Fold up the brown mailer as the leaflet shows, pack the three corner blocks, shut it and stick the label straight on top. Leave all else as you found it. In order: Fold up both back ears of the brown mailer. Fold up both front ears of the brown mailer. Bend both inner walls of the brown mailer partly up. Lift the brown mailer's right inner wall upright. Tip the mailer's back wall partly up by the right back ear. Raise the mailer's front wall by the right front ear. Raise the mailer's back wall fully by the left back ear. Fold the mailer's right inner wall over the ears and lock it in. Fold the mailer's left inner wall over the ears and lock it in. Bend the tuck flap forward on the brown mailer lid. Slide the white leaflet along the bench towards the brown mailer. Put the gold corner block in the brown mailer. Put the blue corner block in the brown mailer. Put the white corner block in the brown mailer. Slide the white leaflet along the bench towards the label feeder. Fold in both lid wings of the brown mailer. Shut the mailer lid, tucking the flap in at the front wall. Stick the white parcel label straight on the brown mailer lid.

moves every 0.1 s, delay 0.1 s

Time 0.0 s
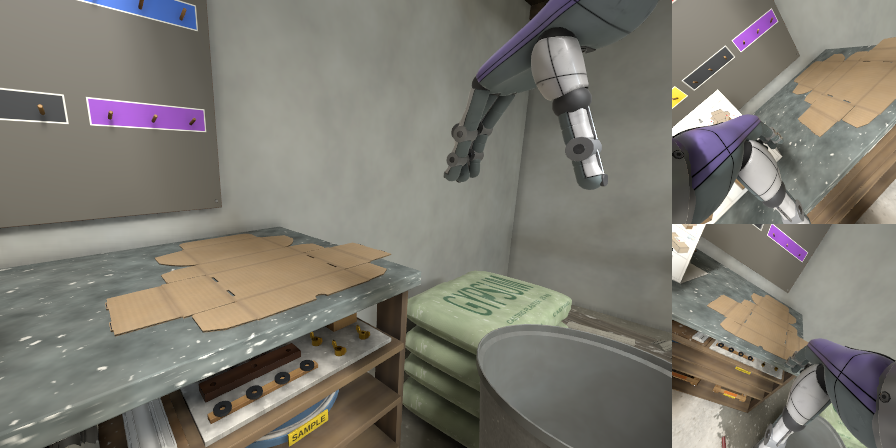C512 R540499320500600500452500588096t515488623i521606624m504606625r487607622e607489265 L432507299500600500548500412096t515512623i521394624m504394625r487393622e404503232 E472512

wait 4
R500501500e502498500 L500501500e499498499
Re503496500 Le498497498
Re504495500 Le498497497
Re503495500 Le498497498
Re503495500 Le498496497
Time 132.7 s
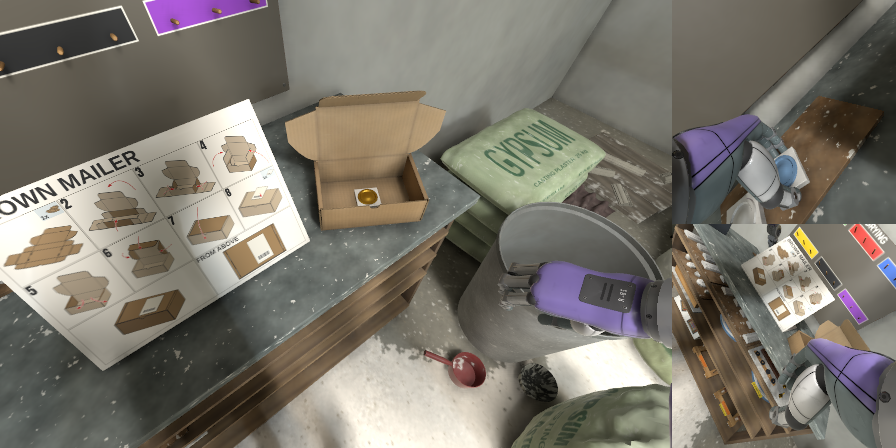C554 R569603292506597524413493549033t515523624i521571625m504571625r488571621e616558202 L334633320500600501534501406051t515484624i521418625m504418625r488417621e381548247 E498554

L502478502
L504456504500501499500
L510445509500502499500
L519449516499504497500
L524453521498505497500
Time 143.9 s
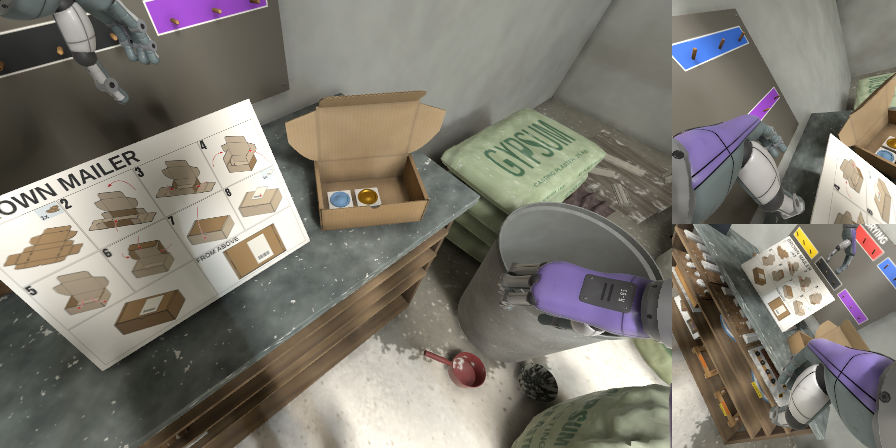C554 R569603292506597524413493549033t515523624i521571625m504571625r488571621e616558202 L434552353513599510484513402066t515494624i521413626m504413625r487412621e392550271 E498554

L446501505500497503500
L445508500498495502500i500499500m500499500
L446516494497494502500
L449522489497493501500t500501500r500499500
L453526486496493501500
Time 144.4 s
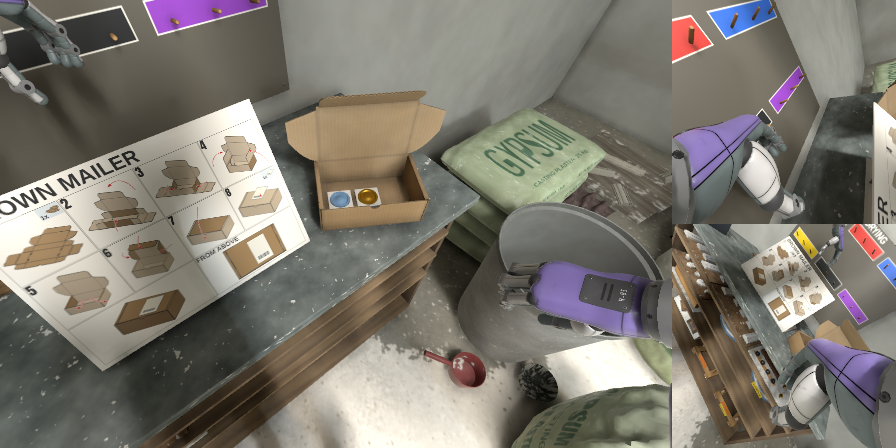C554 R569603292506597524413493549033t515523624i521571625m504571625r488571621e616558202 L403555354509599509491510401066t515494624i521412626m504412625r487412621e386546263 E498554

L454528484496493500500
L455528484496493500500e489494474
L455529483496492500500i500499500m500499500
L454529483496492501500
L454530483495492500500t500501500r500499500
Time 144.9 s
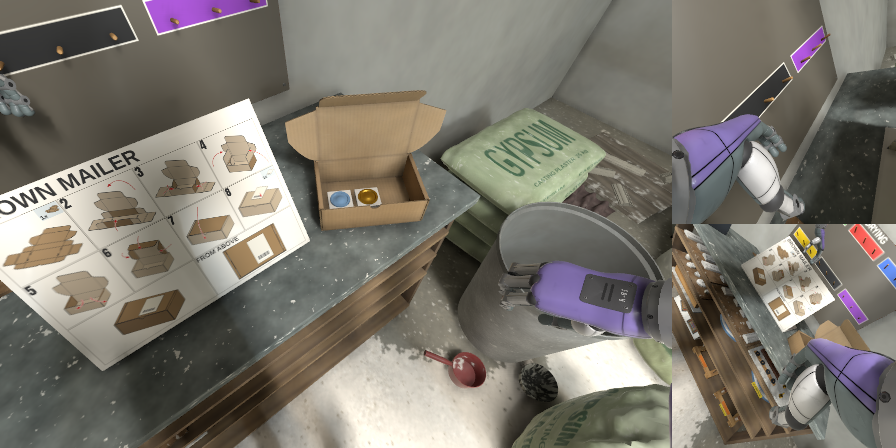C554 R569603291506597524413493549033t515523624i521571625m504571625r488571621e616558202 L379569345508600503504503400068t515495624i521412626m504412625r487411621e381544250 E498554

L454529483495493500500
L456528483496493501500t500501500i500499500m500499500r500499500
L455529480497492501500t500501500
L456529478498492501500t500502500i500498500m500499500r500499500
L458528476499491502500i500499500m500499500
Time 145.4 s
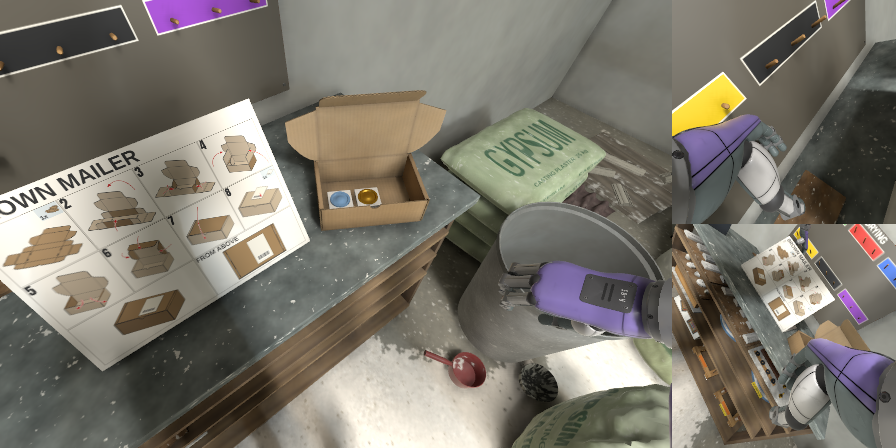C554 R569603291506597524413493549033t515523624i521571625m504571625r488571621e616558202 L355585335508600497517496402070t515496624i521411626m504411625r487410621e379543244 E498554

L458529474499491503500t500502500i500498500m500498500r500498500
L460528472500491503500
L461528470501491503500t500502500i500498500m500498500r500498500
L462527469502490503500
L462528468502490503500t500502500i500498500m500498500r500498500
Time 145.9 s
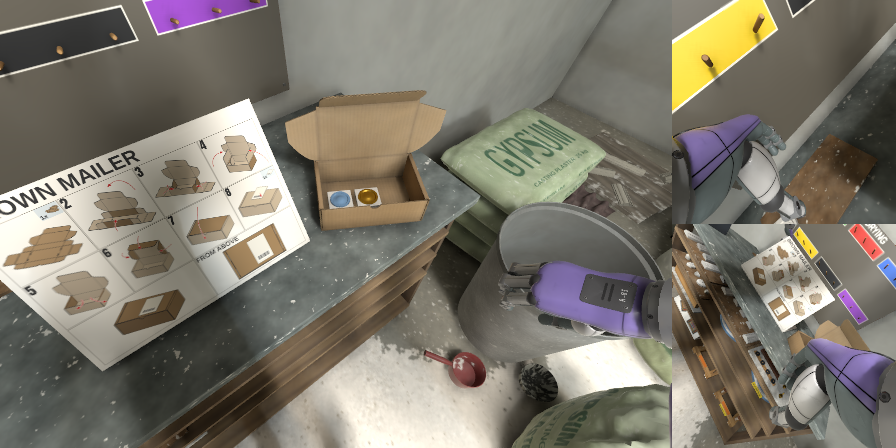C554 R569603291506597524413493549033t515523624i521571625m504571625r488571621e616558202 L334599321504600498533497406074t515498624i521408626m504408625r487408621e378542238 E498554

L462527469502490504500
L465526470501491504500
L477517480
L491507492500498501500
hold
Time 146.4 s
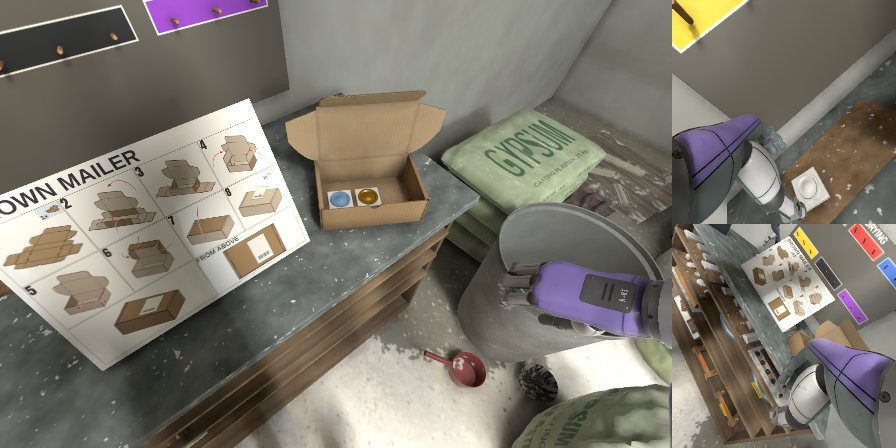C554 R569603291506597524413493549033t515523624i521571625m504571625r488571621e616558202 L318611308500600501546501411077t515499624i521407626m504407625r487407621e378546234 E498554

hold
hold
hold
L500520501t500498500m500501500r500501500
L501539501500499500500t500494500i500502500m500502500r500503500
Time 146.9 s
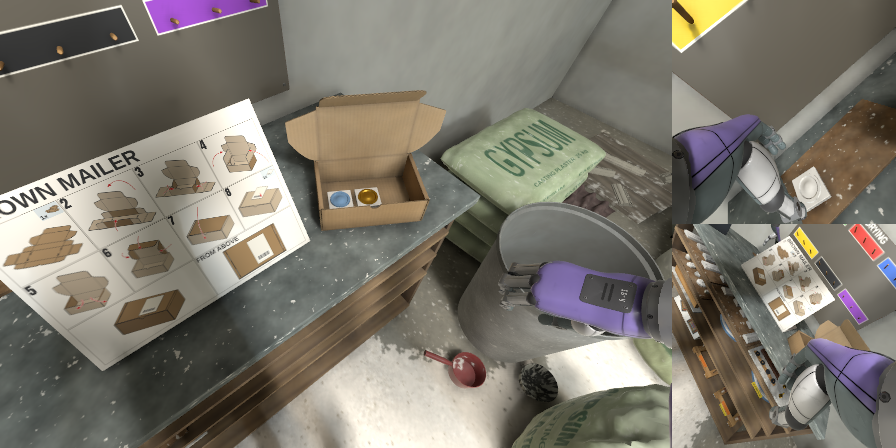C554 R569603291506597524413493549033t515523624i521571625m504571625r488571621e616558202 L318611308499600501546501411077t515499624i521407626m504407625r487407621e378546234 E498554

L502547502t500497500i500503500m500503500
L500540501t500495500r500505500
L501532501t500499500i500501500m500502500r500502500
L501522500r500502500
L500512500t500493500i500504500m500503500
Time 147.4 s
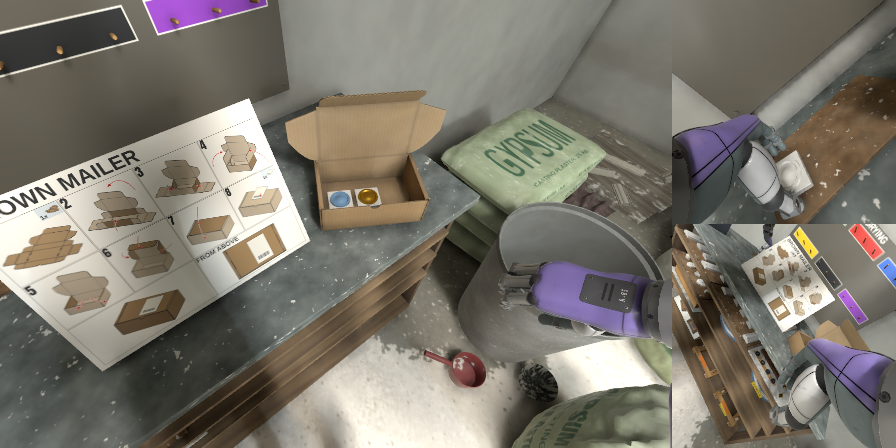C554 R569603291506597524413493549033t515523624i521571625m504571625r488571621e616558202 L318630308500600501547501412069t515494624i521409626m504410625r487411621e384559244 E498554

Lt500499500i500501500m500502500
L500502500t500497500m500501500
Lt500491500i500504500m500503500r500503500
Lt500485499i500507500m500505500
Lt501482499i500509500m500506500
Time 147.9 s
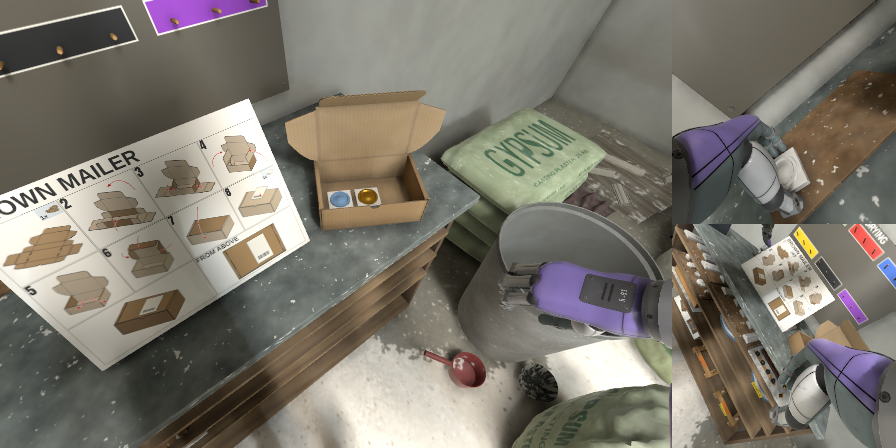C554 R569603292506597524413493549033t515523624i521571625m504571625r488571621e616558202 L318633308499600501547501412063t515491624i521413626m504413625r487413621e385560248 E498554

Lt501484498i500508499m500506499
Lt500501500i500499500m500501500r500503500
Lt500505500i500502500m500502500
Lt500500501m500501500
Lt500491500i500506500m500503500r500506500
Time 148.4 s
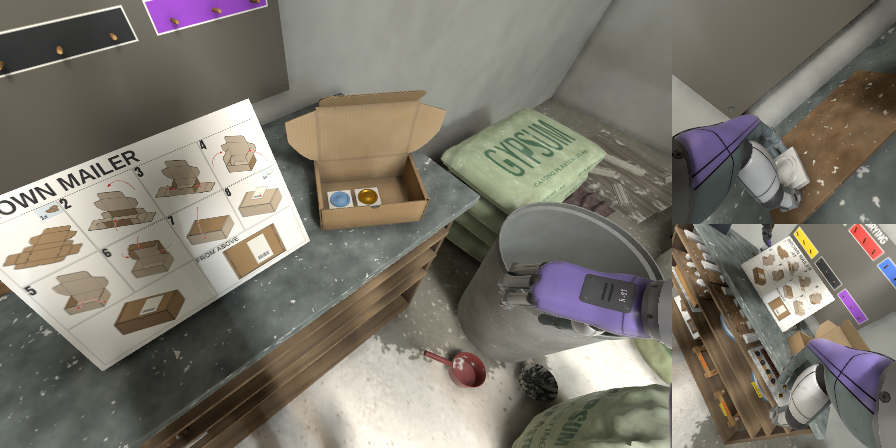C554 R569603291506597524413493549033t515523624i521571625m504571625r488571621e616558202 L318633308499600501547501412054t515486624i521417626m504417625r487416621e385560247 E498554

Lt501483498i500508499m500503499
Lt501481497i500509499m500504499r500502500
Li500509499m500505499r500502500
hold
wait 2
L500480501
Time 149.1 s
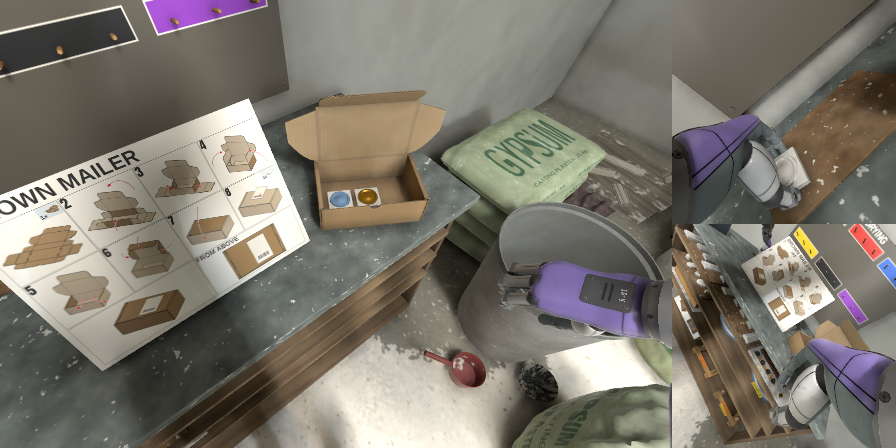C554 R569603292506597524413493549033t515523624i521571625m504571625r488571621e616558202 L318633308499600501547501412051t515484625i521418625m504418625r487418622e385560248 E498554

L503460504501501500500e483475467
L513451511500504499500
L524457518499506497500
L530463524499507497500
L531465526499508497500
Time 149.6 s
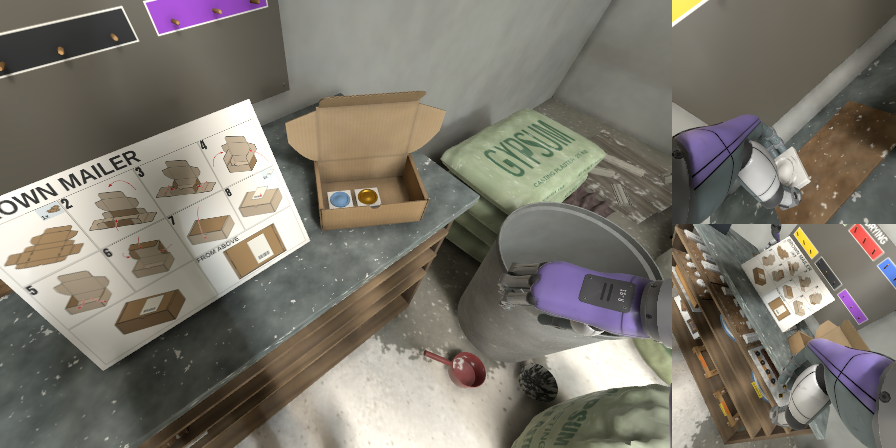C554 R569603292506597524413493549033t515523624i521571625m504571625r488571621e616558202 L325614314501600500542499409051t515484625i521418625m504418625r487418622e379550237 E498554

L532466527498509497500
L532465527498509497500
L532467526499508497500
L534467526500508497500
L536468524500508498500
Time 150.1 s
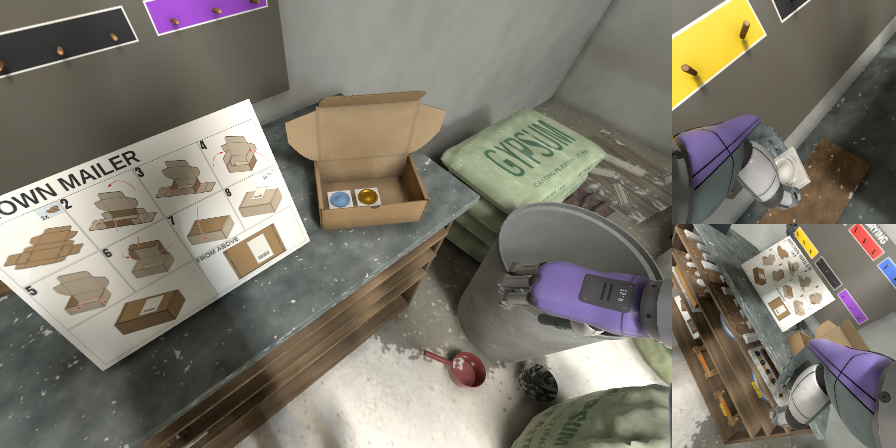C554 R569603292506597524413493549033t515523624i521571625m504571625r488571621e616558202 L340599326505600497529496404051t515484625i521418625m504418625r487418622e378544240 E498554

L537469523500508498500
L539469522501508498500
L540470520503508499500
L540472517503507499500
L542472516504507499500
